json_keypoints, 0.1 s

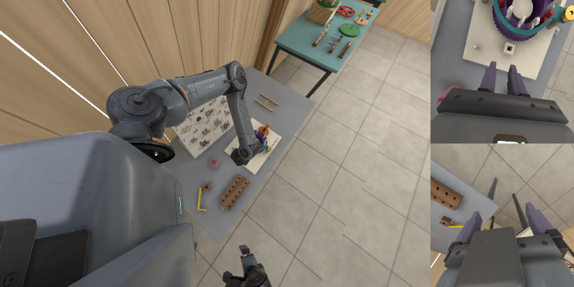R 254 -196 220, 0 0 -100, 0 -100 0, 94. L 371 284 121, 27 28 -92, 74 -67 2, 26. Base. Head 80 68. Camera 170 56 955, 7 37 -93, 98 -17 0
{"right": {"points": [254.5, -195.6, 340.0, 254.5, -138.6, 220.0, 254.4, -252.6, 220.0]}, "left": {"points": [338.3, 250.4, 231.7, 387.9, 267.9, 121.4, 353.7, 299.1, 120.7]}, "base": [0.0, 0.0, 0.000], "head": [1.397, 1.188]}

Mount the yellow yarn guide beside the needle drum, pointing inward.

{"right": {"points": [253.7, -196.7, 340.1, 253.7, -139.7, 220.1, 253.7, -253.7, 220.1]}, "left": {"points": [338.0, 248.7, 231.3, 387.9, 266.0, 121.0, 353.2, 297.6, 120.2]}, "base": [-24.7, -35.6, 0.065], "head": [1.396, 1.188]}
